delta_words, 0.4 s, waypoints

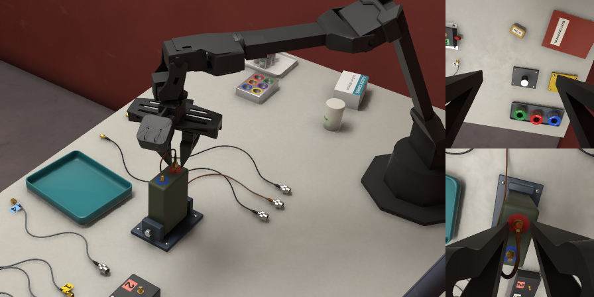R -32 778 986, 3 100 1, 96 -2 -28, 19. L -300 615 437, 6 100 4, -48 7 -88, 66. Camera 1734, 4 60 80, 100 -6 0

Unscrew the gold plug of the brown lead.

R left 1 away 1 tipaway 2 cw 50 tipleft 1 close 1 L right 0
